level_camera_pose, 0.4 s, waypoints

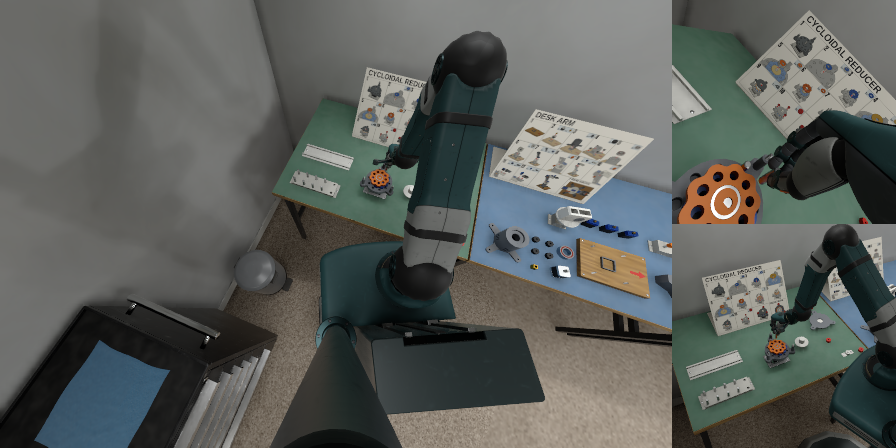R 220 784 572, -3 100 3, 18 -2 98, 1, tips 15 40 124, 24 56 126, 7 54 125. Base. Camera 926, 0 93 36, 100 0 0
R555696393497600503518498598001t500500500i500500500m500500500 B500500500

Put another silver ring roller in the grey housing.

R555699393497600503519498598000t501507498i499495498m499497499
